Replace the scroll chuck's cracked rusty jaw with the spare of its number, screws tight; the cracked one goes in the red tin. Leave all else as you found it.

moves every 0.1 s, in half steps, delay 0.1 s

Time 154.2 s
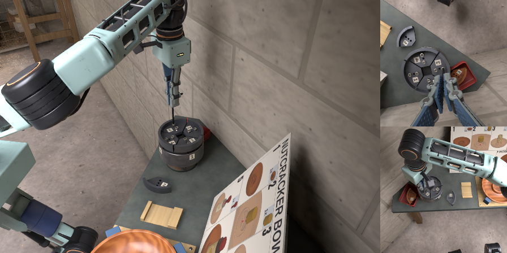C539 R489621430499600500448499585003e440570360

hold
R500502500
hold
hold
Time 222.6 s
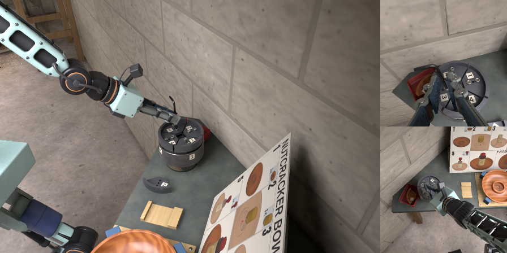C539 R487631425573562528542491410016e380522387

hold
R500500500500500500500
hold
hold
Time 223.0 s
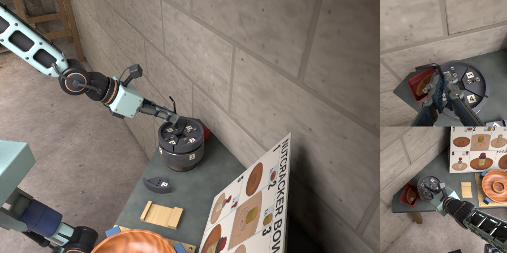C539 R486631425573562528542491410005e380522387

hold
hold
hold
R500486500
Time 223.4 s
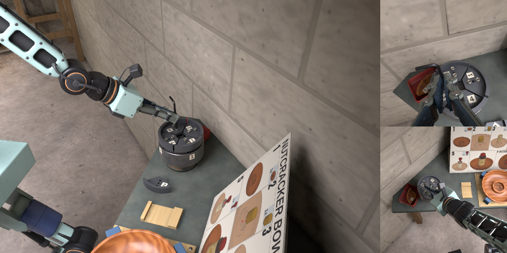C539 R486631425573562528542491410004e380522387

R500470502
R500464500
R498470498500502502500
R497484493499502506500
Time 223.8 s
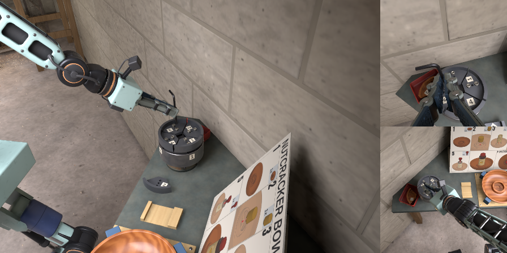C539 R486625425573563528542491410004e376521385

R498496487498504510500
R501500482498506512500
R499502482496506511500
R499500482496506509500e500500488
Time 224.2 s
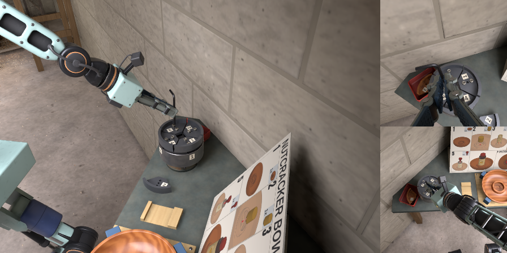C539 R486624422569568524539493408004e373520384

R499500482498506510500e501500486
R500500478498506512500
R497502483498504512500
R497502485498504510500
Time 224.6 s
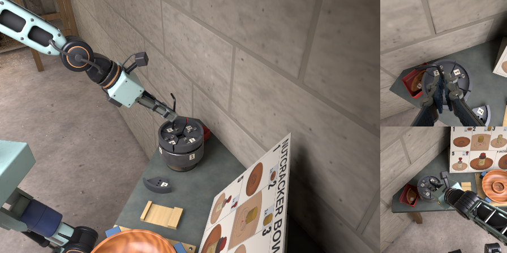C539 R486625417563575520536494407004e374520381

R497500469497510518500
R496504442491518537500
R494506422489524549500
R491510413490528553500
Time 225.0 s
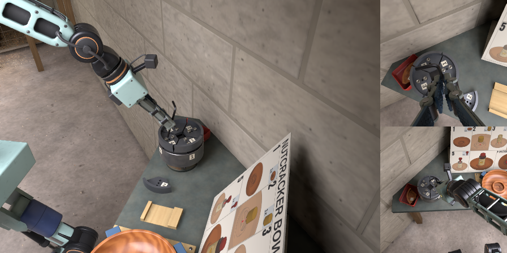C539 R485625406545589509525497403004e378521379

R491516417492528554500
R492522421494526556500e598532465
R491530425496526556500
R493538428498526555500
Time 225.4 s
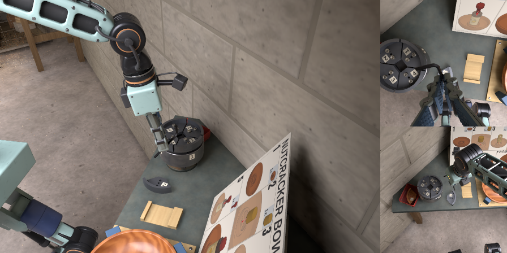C539 R483629391512599500509499400004e392525375

R494546434502526555500
R493554438506528556500
R492558442507526554500
R492558444509526552500
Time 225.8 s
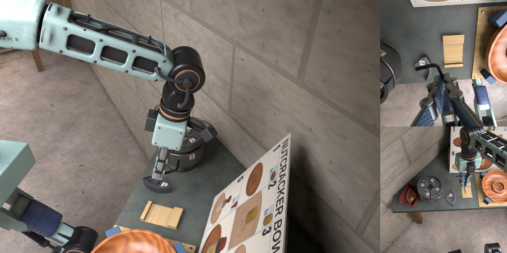C539 R481640375466594507486502401004e422545364

R493560450507524550500
R493562458505520540500
R494558475504514525500
R498552487502506511500
